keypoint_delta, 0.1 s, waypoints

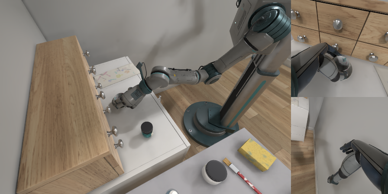R 448 253 1198, 0 100 0, -97 0 26, 93, tips 15 -10 122, 21 103 119, 4 105 123, -13 105 119, -28 101 98. L -144 490 422, -60 69 40, 55 0 83, 49, tips 16 -13 122, 24 -77 123, 7 -77 123, -8 -29 64, -17 -31 56. Camera 535, -4 75 66, 100 5 0

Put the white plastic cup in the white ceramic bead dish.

R500500500 L502498502503500504497500494t500504500i500496500m500496500r499500500l501500500
